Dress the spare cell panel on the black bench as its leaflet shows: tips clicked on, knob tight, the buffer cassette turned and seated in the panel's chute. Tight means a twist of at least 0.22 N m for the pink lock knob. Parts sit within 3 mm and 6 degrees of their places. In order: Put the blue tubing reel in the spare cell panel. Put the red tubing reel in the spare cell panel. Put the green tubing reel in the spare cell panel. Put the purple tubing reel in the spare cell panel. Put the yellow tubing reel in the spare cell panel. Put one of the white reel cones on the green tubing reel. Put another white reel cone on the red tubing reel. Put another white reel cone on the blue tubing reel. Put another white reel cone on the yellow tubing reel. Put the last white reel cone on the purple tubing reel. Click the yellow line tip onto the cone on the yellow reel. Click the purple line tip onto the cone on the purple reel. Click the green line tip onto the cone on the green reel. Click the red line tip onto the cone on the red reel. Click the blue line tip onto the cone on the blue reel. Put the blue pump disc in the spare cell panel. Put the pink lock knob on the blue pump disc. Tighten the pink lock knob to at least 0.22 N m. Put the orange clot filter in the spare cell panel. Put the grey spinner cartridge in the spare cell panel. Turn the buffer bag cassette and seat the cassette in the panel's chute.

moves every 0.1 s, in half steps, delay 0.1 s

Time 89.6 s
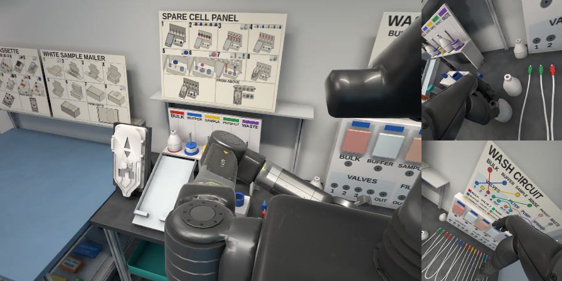C532 R637554380499600500532501595096t515488623i521606624m504606625r487607622l472604602e670556313 L571666391514599509538503407012t515469624i524445626m506440625r490460563l479460557e505596392

L491470504l500500498
L482442512500498500500r500500497l500500498
L460430530498494500500l500500498e454450513
L433432548499492502500e428448510
L417438560499490504500r500499497l500499498e413450506
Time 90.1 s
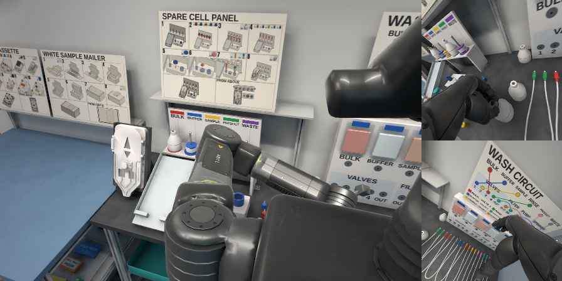C532 R637554380499600500532501595096t515488623i521606624m504606625r487607622l472604602e670556313 L568658394513599509539503408011t515469624i524445626m506440625r490460560l479460554e501591394

L414442561499488504500e414452499
L414444563500488502500
L416446563500488502500m500506497r500499499l500499499
L416444563499488504500
L416444563499488504500e423464479
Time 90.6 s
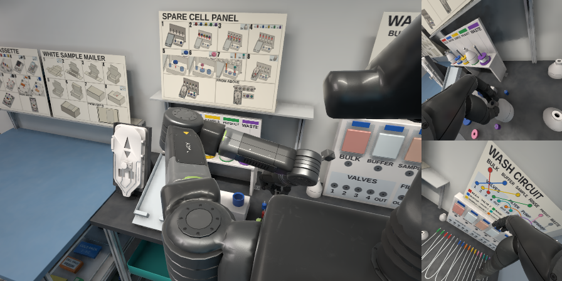C532 R637554380499600500532501595096t515488623i521606624m504606625r487607622l472604602e670556313 L545642411509599509549503413011t515468624i524445626m506440625r490459557l478459552e474578392

L418442562501488504500r500498499e433462475
L417444560501488504500
L416444563499488504500
L414442563499488504500
L414442563501488504500
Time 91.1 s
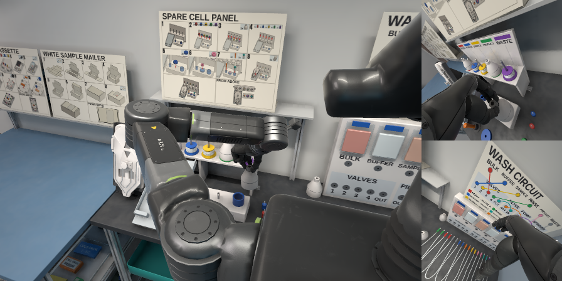C532 R637554380499600500532501595096t515488623i521606624m504606625r487607622l472604602e670556313 L526630426506599509556504418011t515469624i524445626m506440625r490457556l478458551e460572387

L414442563501488504500e457476473
L415446561501488504500
L418444562501488504500
L418444562499488504500
L418442562499490504500
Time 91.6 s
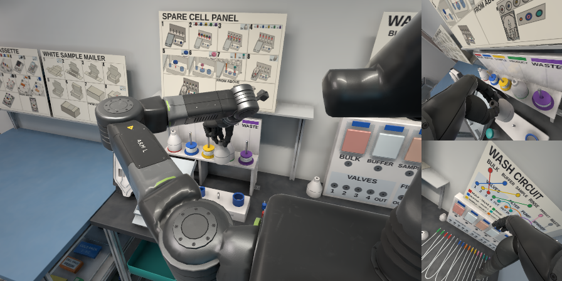C532 R637554380499600500532500595096t515488623i521606624m504606625r487607622l472604602e670556313 L504616442502600509564506424011t515469624i524445626m506440625r490457556l478458551e450567380

L414446565501490504500
L419454568500490502500e499486496
L424468579e512488506
L434484587502496501500e521492512
L457504580e532502521
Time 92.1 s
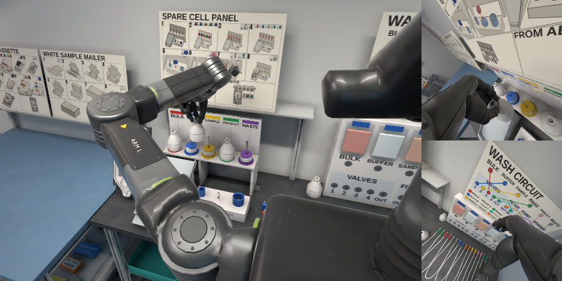C532 R637554380499600500532500595096t515488623i521606624m504606625r487607622l472604602e670556313 L484605460499600507570506429011t515469624i524445626m506440625r490457556l478458551e449565379

L481516562
L497514533
hold
hold
hold
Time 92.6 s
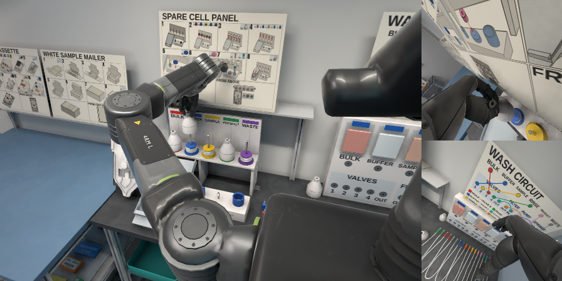C532 R637554380499600500532501595096t515488623i521606624m504606625r487607622l472604602e670556313 L478607473498600508571507430011t515469624i524445626m506440625r490457556l478458551e455565383

hold
hold
hold
L504498499
hold
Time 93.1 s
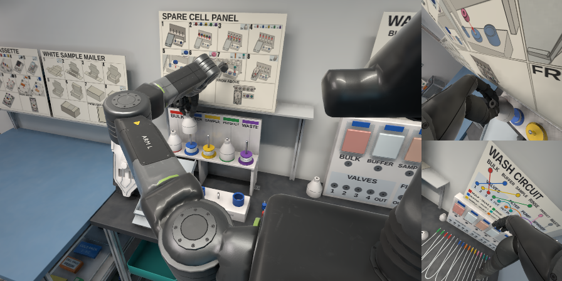C532 R637554380499600500532501595096t515488623i521606624m504606625r487607622l472604602e670556313 L478607473498600509571507430011t515469624i524445626m506440625r490457556l478458551e455565383

hold
hold
L500510498
L500524500500500502500
L500544500
L501556498
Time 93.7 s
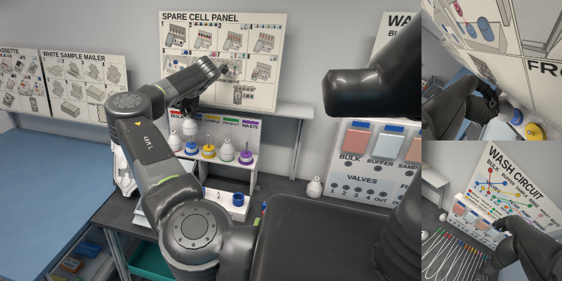C532 R637554380499600500532500595096t515488623i521606624m504606625r487607622l472604602e670556313 L478610473498600509571508430011t515469624i524445626m506440625r490457556l478458551e455568383

L501558498
L500550498
L500536498
L499524496
L501516496
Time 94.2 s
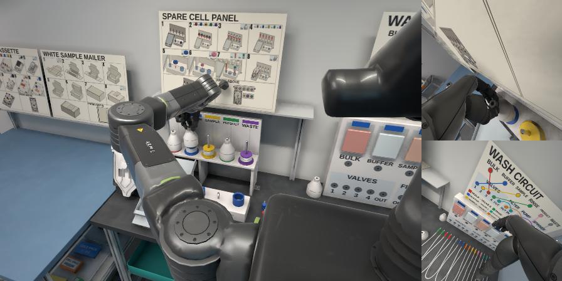C532 R637554380499600500532501595096t515488623i521606624m504606625r487607622l472604602e670556313 L478623474497600509571508430011t515468624i524445626m506440625r490457556l478458551e455572384

L501516496
L501518498t503489497
L500520498
L500520498e500504502
L500516498e500502502
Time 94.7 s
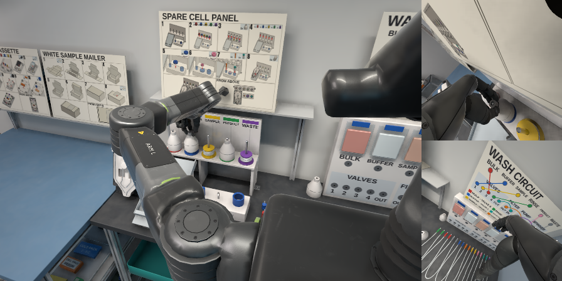C532 R637554380499600500532500595096t515488623i521606624m504606625r487607622l472604602e670556313 L478628473498600509571508430011t516469624i524445626m506441625r490457556l478458551e455574384

L501508498e502500501
hold
L501502496
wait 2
L500500498t500494499i499503499m500503499
L500498498t500501500i500501500m500501500
L500496498i500499500m500499500
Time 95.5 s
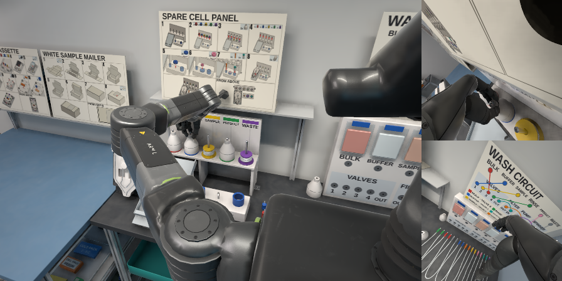C532 R637554380499600500532501595096t515488623i521606624m504606625r487607622l472604602e670556313 L478630473498600509571508430011t516469625i525445626m506441625r490457556l478458551e455574384

L499492496t500502500i500498500m500498500
L499476494t500502500i500497500m500497500
L497458488t500503500i500497500m500497500
L502450463502500500500t500507499i500488499m500491500r500502504l501502502
L512454436t500512499i499485499m500486500r500501504l500501503
L545476428501500498500t500512500i499483500m500487501r500502507l501502506e478486485
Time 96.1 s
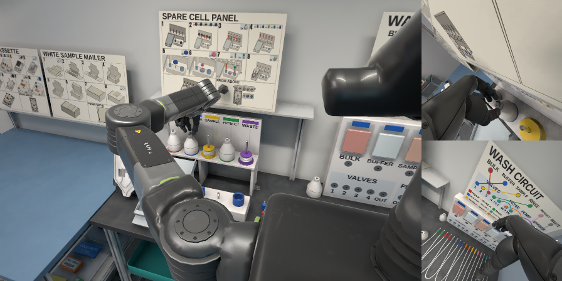C532 R637554380499600500532501595096t515488623i521606624m504606625r487607622l472604602e670556313 L478624471498600509571508430021t516473624i525440626m506436625r490457556l478459552e452572382

L579498434t499507500i499489500m500492500e504488501
L603514439499502496500r499500504l500500503
L610516442r500500502l500500502
L607518440499500496500r500500502l500500502
L605516441501500496500
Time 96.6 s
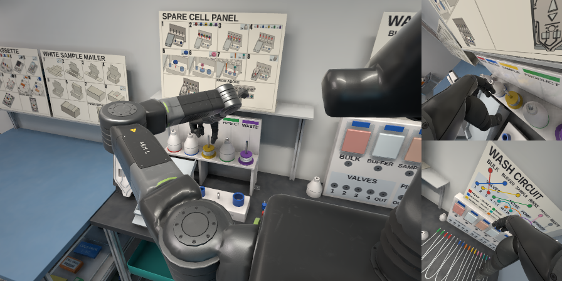C532 R637554380499600500532501595096t515488623i521606624m504606625r487607622l472604602e670556313 L496623455500599510570507429046t515484624i524423625m506423625r490459564l478460558e452571382

L603518439501500496500e556502528
L603518439r500501501e562500529
L603522439501500498500e566504528
L603526441501500496500e570514527
L600532442e575516524
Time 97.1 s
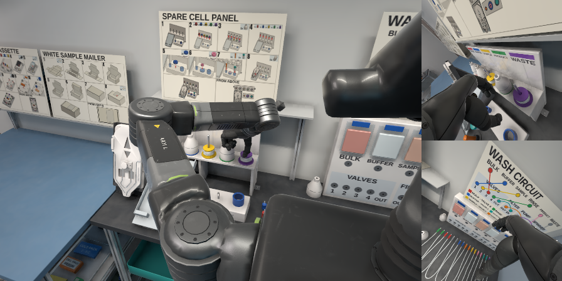C532 R637554380499600500532500595096t515488623i521606624m504606625r487607622l472604602e670556313 L522628441502599512571507430046t515484624i524423625m506423625r490460566l479461559e466572389

L600534444499500496500
L598536443
L598538443501500496500
L596540445e588528508
L596542445501502496500e595530503
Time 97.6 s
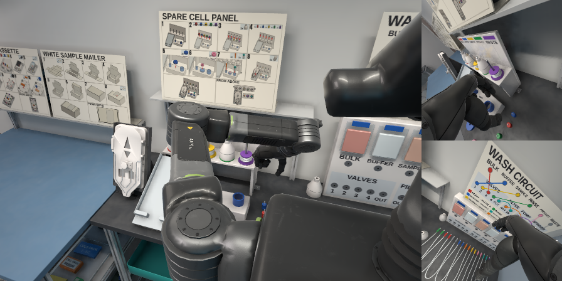C532 R637554380499600500532501595096t515488623i521606624m504606625r487607622l472604602e670556313 L548637427505599512571505430046t515484624i524423625m506423625r490460566l479461559e486578394

L594542445e594530497
L594542443501500496500e596534490
L594542445e597536484
L590544446501500496500e594536478
L565552460
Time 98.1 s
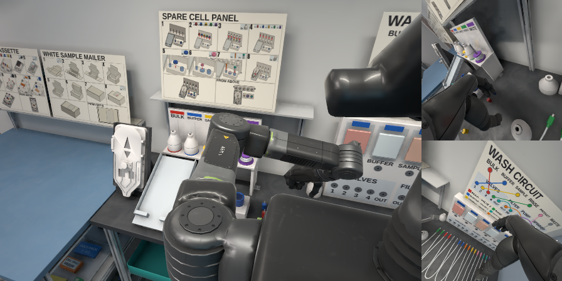C532 R637554380499600500532500595096t515488623i521606624m504606625r487607622l472604602e670556313 L572648413508599513571504430046t515484624i524423625m506423625r490460566l479461559e510586393

L538552477
L512534491
L501514496
L498500499
hold
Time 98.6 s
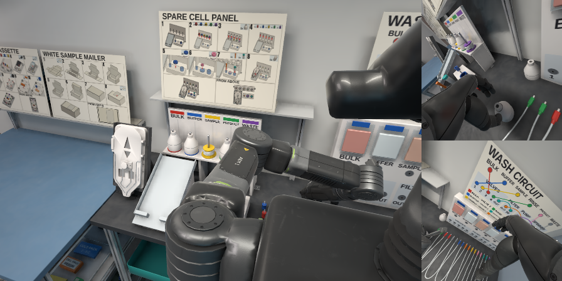C532 R637554380499600500532501595096t515488623i521606624m504606625r487607622l472604602e670556313 L582658408509599513571503430046t515484624i524423625m506423625r490460566l479461559e520593389

hold
hold
hold
L494496499
hold
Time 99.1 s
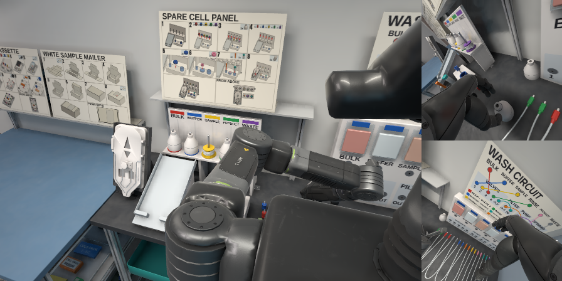C532 R637554380499600500532501595096t515488623i521606624m504606625r487607622l472604602e670556313 L582658408509599513571503430046t515484624i524423625m506423625r490460566l479461559e520593389

hold
hold
hold
L496506499t500495500i500505500m500504500
L496516499
L494526499i500505500m500504500
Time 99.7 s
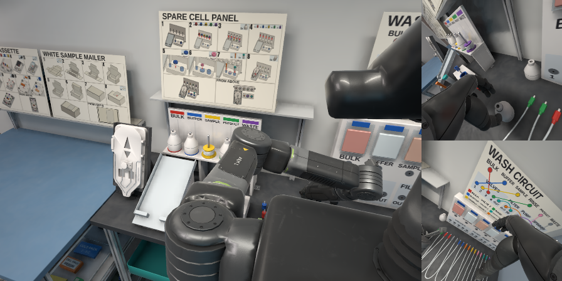C532 R637554380499600500532501595096t515488623i521606624m504606625r487607622l472604602e670556313 L582659408509599513571503430045t515483624i524424625m506423625r490460566l479461559e520593389

L496528499t500496500i500505500m500504500
L498526500502502500500i500505500m500504500
L500520498t500497500i500505500m500504500
L498514499t500497500i500505500m500504500
L498506499t500496500i500505500m500504500
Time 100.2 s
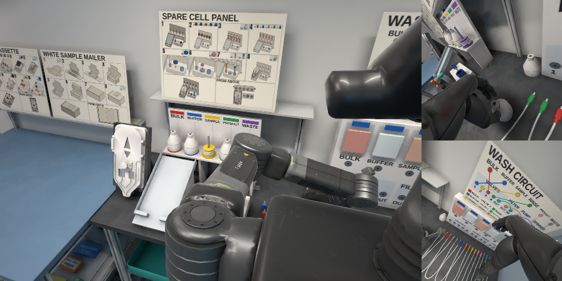C532 R637554380499600500532501595096t515488623i521606624m504606625r487607622l472604602e670556313 L581665408509599514570503429031t515477624i524432625m506430625r490460566l479461559e520597389

Li500505500m500504500
Lt500496500i500505500m500504500
Lt500496500i500505500m500504500
Lt500496500i500505500m500504500
Lt500496500i500505500m500504500
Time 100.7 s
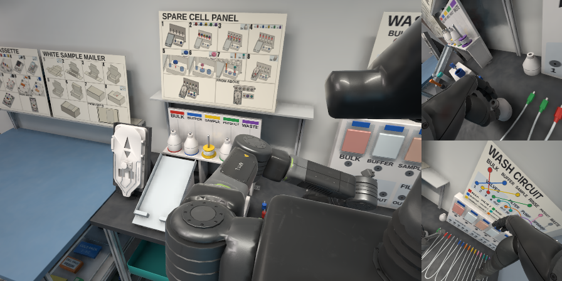C532 R637554380499600500532501595096t515488623i521606624m504606625r487607622l472604602e670556313 L581666408509599514570503429019t515472624i524439625m506436625r490460566l479461559e520597388

Lt500496500i500506500m500504500
Lt500501500i500500499m500504500
Li500500499m500502500
Lt501494499i499504499
L494484501t501488498i499507499m500502499r500500498l500500498
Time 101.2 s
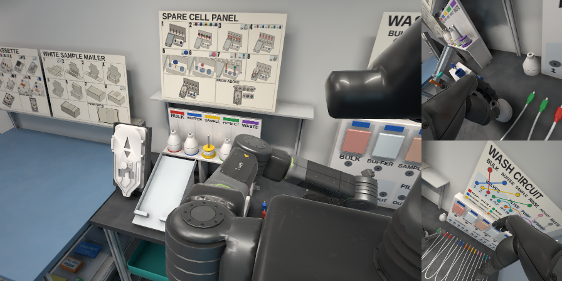C532 R637554380499600500532501595096t515488623i521606624m504606625r487607622l472604602e670556313 L581666408509599514570503429015t515472625i524442625m506441625r490460566l479461559e520597388

L489456505t501491498i499505499m500501499r500500497e488472509
L471432515t501492498i499506498m500502499l501500497e469454517
L445426527499500502500m500503498r500500497e446450523
L423432538t501492498r500500497l501499498e425454523
L414436545497498503500l500500498e416456519
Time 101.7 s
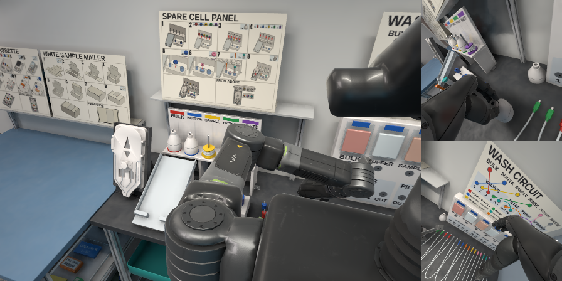C532 R637554380499600500532501595096t515488623i521606624m504606625r487607622l472604602e670556313 L574654412508599513570504429012t515469624i524444626m506441625r490460562l479460556e510588393

L410434547497498503500r500500497l500500498e413456514
L412436545497500505500t502491498i498506498m500504499l500500498e420456508
L414436545499500504500r500499497l500499498e418458502
L412438547499500504500l500499498e421460498
L412436547t502489497i499507497m500504498l500499498e420460492
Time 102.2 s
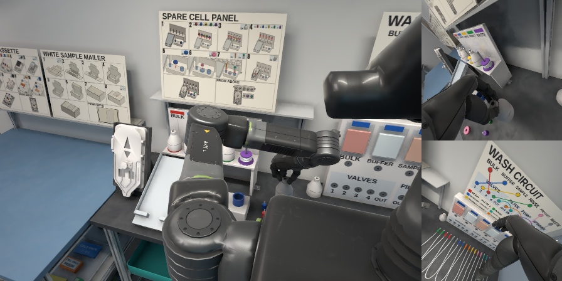C532 R637554380499600500532501595096t515488623i521606624m504606625r487607622l472604602e670556313 L555640422506599512570504429011t515469624i524444626m506441625r490460559l479460553e493579395

L412438545499500504500r499499499e421464487
L412434545499498504500r499499499l500499499e427468484
L412440547i498506498e432468481
L412438547499500504500r500499499
L412436545499500504500
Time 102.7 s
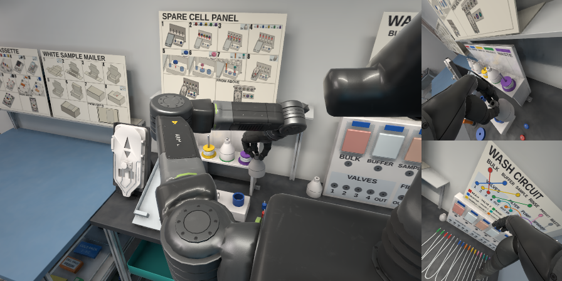C532 R637554380499600500532501595096t515488623i521606624m504606625r487607622l472604602e670556313 L531623436503599510571505430011t515469624i524444625m506441625r490459557l478458551e470569390

L412436545499500504500r500498499
L412438545499500504500
L415440548499500504500
L416444554e464480479
L418458564e478482487
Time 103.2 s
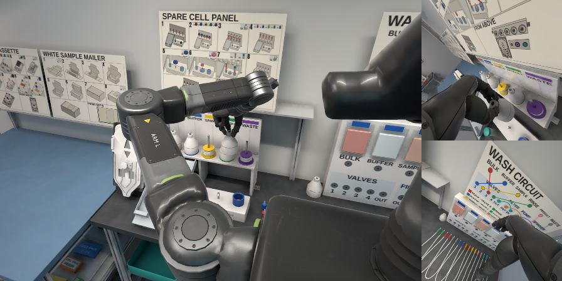C532 R637554380499600500532500595096t515488623i521606624m504606625r487607622l472604602e670556313 L511610446499600509570507429011t515469624i524444626m506441625r490457556l478458551e460565385

L425474577500500502500
L444496579
L471512570
L492518547
L501510520
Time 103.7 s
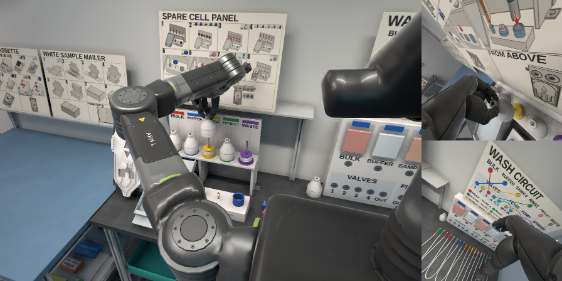C532 R637554380499600500532501595096t515488623i521606624m504606625r487607622l472604602e670556313 L495605464498600508570507429011t515469624i524444626m506441625r490457556l478458551e459564385

hold
hold
hold
hold
hold
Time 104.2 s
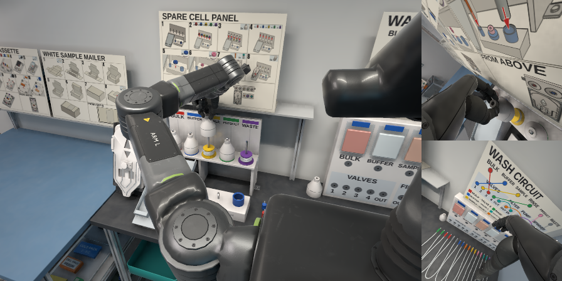C532 R637554380499600500532500595096t515488623i521606624m504606625r487607622l472604602e670556313 L495607467498600509570507429011t515469624i524444626m506441625r490457556l478458551e460565386

L502500500
L503500497
L503498497
hold
hold
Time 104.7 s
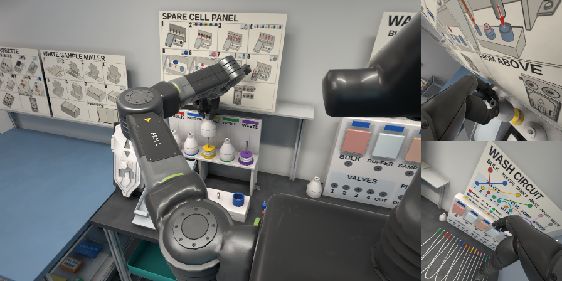C532 R637554380499600500532501595096t515488623i521606624m504606625r487607622l472604602e670556313 L495607467498600509570507429011t515469624i524444626m506441625r490457556l478458551e461565386

hold
L500516498
L498538500502500501500
L498558499
L498564499
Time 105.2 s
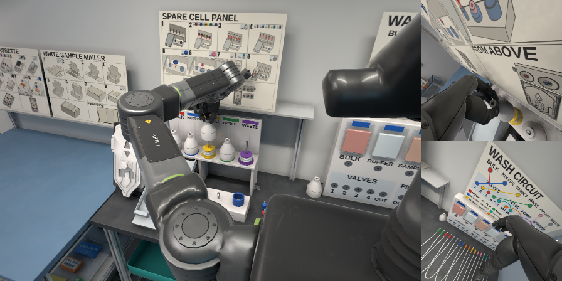C532 R637554380499600500532500595096t515488623i521606624m504606625r487607622l472604602e670556313 L495612468498600509570508429011t515469624i524444626m506441625r490457556l478458551e461566386

L500556498e503520505
L501540498e505512505
L501526498e505510505
L501522496e503512503
L499520496e503508503
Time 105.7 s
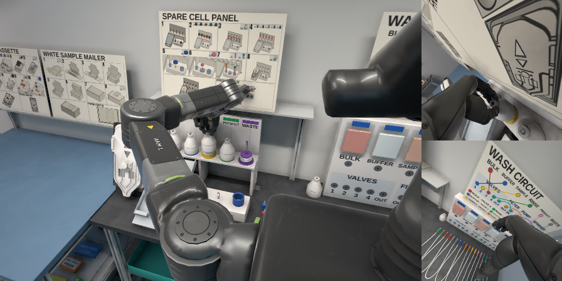C532 R637554380499600500532501595096t515488623i521606624m504606625r487607622l472604602e670556313 L495624468497600509570509429011t515469624i524444626m506441625r490457556l478458551e460571387

L499524496
L500524498
L500520498
L500510498
hold
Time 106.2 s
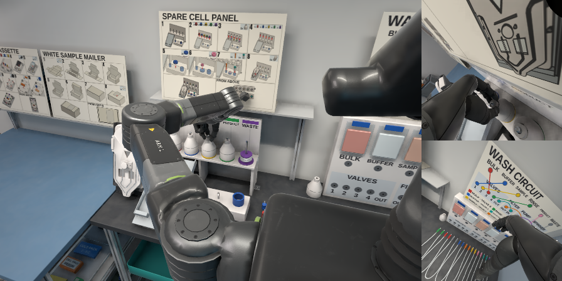C532 R637554380499600500532501595096t515488623i521606624m504606625r487607622l472604602e670556313 L495630468497600509570509429011t515469624i524444626m506441625r490457556l478458551e460574387

Lt503489497i498508497
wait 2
Lt501495499i499504499m500502499
L500498498t499500500i501500500m500500501
L500496498t500501500i500499500m500499500
L500492498t500502500i500498500m500498500
L500478498t500502500i499498500m500497500
L498464492t500503500i500497500m500497500
L494450466t500507500i500488500m500492500r500502503l501502502
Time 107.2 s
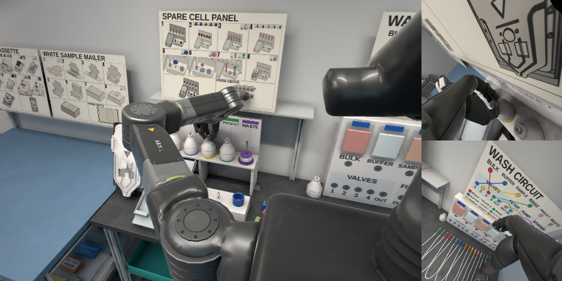C532 R637554380499600500532501595096t515488623i521606624m504606625r487607622l472604602e670556313 L495629468497600509570508429016t515471625i524442626m506439625r490457556l478458551e460573387

L499444443500504500500t500512500i500484500m500487500r500503504l500501503
L532460435500510498500t500511500i500484500m500487500r500502507l501502506e474482484
L572480438499516496500t500507500l500501505e502488500
L596496445499518496500r500501503l500500503e523490511
L605500449499520496500r500500502l500500502e530496516
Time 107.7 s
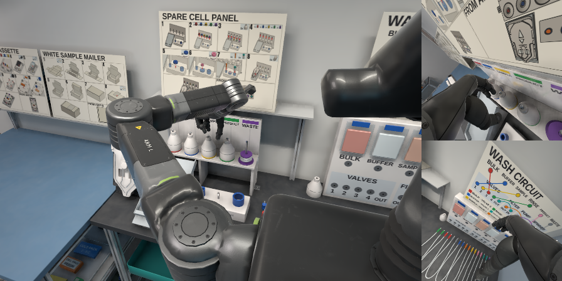C532 R636554380499600500532500595096t515488623i521606624m504606625r487607622l472604602e670556313 L501619456499600510566508425044t514483625i524424626m506424625r490460562l479460557e455569384

L605506449499520496500r500500502e537500518
L606510451499520496500r500500502l501501502e546498520
L605518455499520496500r500500502
L606522461501522494500
L603532468501522494500
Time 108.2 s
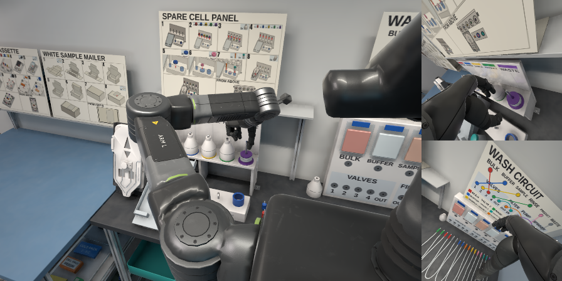C532 R637554380499600500532501595096t515488623i521606624m504606625r487607622l472604602e670556313 L528622444504599509552506415046t515484625i524423626m506423625r490460565l479461559e465569388

L603536474501522494500e564514520
L602542479499522496500
L600544481499522496500
L600546479501522494500
L600546481501522494500e568530509
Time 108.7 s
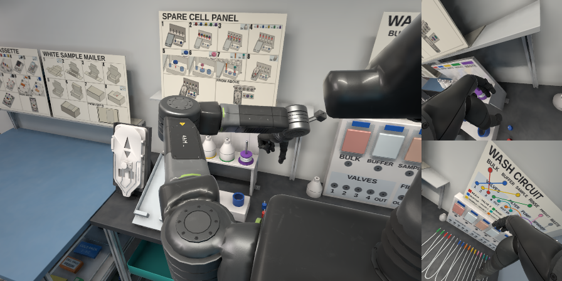C532 R637554380499600500532501595096t515488623i521606624m504606625r487607622l472604602e670556313 L554631438509599508535504407046t515484625i524423626m506423625r490460566l479461560e481573393

L600548489501520494500e575530505
L597546502501516496500e582530501
L597548519501512496500e587534496
L591548537501508498500e596536490
L586546552
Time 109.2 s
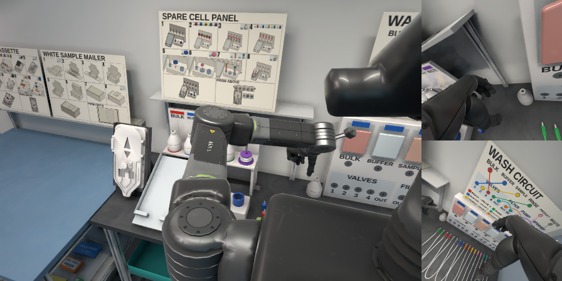C532 R637554380499600500532500595096t515488623i521606624m504606625r487607622l472604602e670556313 L579644437514599506521503402046t515484625i524423626m506423625r490460566l479461560e501581394

L575544557501502498500
L551550544
L527550527
L507534513502500500500
L499512504
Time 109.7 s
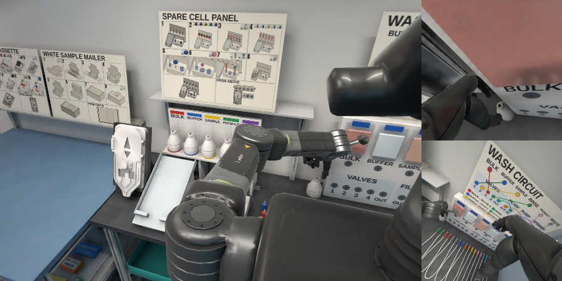C532 R638554380499600500532501595096t515488623i521606624m504606625r487607622l472604602e670556313 L596657448515599505518502402046t515484625i524423626m506423625r490460566l479461560e522591389

hold
hold
hold
hold
L496498499
